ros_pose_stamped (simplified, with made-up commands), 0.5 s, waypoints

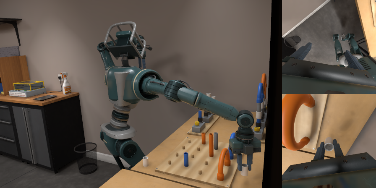R 155 -768 57, -1 -1 -100, 85 -52 0, 27. L 302 269 412, 0 -1 -100, -27 -96 1, 110. Base. Camera -625 -1344 585, 48 85 -21, 86 -50 -8
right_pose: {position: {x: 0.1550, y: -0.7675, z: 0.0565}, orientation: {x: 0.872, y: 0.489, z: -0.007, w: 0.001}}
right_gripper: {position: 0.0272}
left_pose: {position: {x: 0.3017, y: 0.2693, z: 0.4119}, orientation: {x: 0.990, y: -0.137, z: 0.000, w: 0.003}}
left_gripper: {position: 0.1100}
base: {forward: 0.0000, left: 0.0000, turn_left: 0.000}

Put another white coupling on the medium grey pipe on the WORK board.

right_pose: {position: {x: 0.2484, y: -0.6229, z: 0.1479}, orientation: {x: 0.856, y: 0.518, z: -0.003, w: 0.001}}
right_gripper: {position: 0.0000}
left_pose: {position: {x: 0.3019, y: 0.2694, z: 0.4118}, orientation: {x: 0.990, y: -0.137, z: 0.000, w: 0.004}}
base: {forward: 0.0001, left: 0.0001, turn_left: 0.000}
